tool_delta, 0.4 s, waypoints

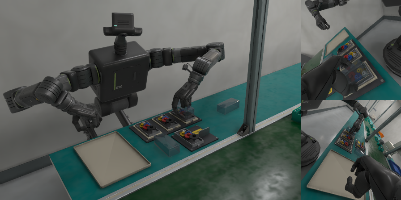R -265 539 899, 0 100 0, 92 0 38, 7, tips 18 31 107, 18 63 108, 6 43 74, -10 40 66, -21 39 60. L 111 618 1173, 0 100 -1, 85 1 53, 46, tips 13 -15 124, 25 -75 125, 6 -76 125, -10 -43 56, -22 -42 51. Base. Camera 661, -3 43 90, 100 7 0

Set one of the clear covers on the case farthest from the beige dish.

R500500501500500500499t500500500i500499500m500500500r500500500l500500500 L500500498500500500485t504463490i498517496m500518495r500500500l501501501 B500500500
